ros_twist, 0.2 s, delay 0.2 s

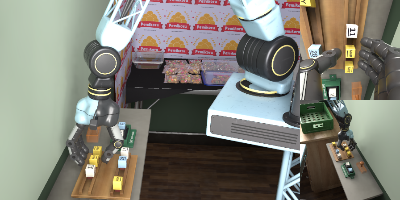R 452 362 52, 10 4 -99, 94 33 11, 38, tips 0 -31 176, 30 31 178, 0 31 179, -30 31 178. Camera -30 1165 599, 34 -86 -38, -93 -38 2

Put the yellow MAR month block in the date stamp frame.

twist: {linear: {x: 0.000, y: 0.000, z: 0.000}, angular: {x: 0.00, y: 0.00, z: 0.00}}
gripper: {position: 0.033}
thumb: {thumb_x: 0.000, thumb_y: 0.029, thumb_z: -0.002}
index: {index_x: 0.000, index_y: 0.000, index_z: 0.000}
middle: {middle_x: 0.000, middle_y: -0.026, middle_z: 0.000}
ring: {ring_x: 0.000, ring_y: 0.000, ring_z: 0.000}
